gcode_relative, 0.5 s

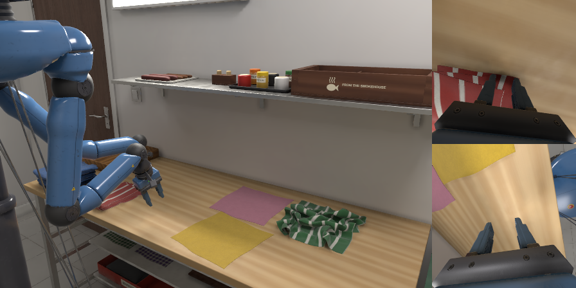R 373 -218 107, 34 0 -94, -90 29 -33, 48. L 585 60 17, 0 1 -100, 1 -100 -1, 36. Base. Camera -545 -1105 724, 80 52 -30, 54 -84 -2

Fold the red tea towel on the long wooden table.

T2 G91 G1 X0.2 Y-0.1 Z-4.3 A0.0 B0.0 C0.0 S30.8
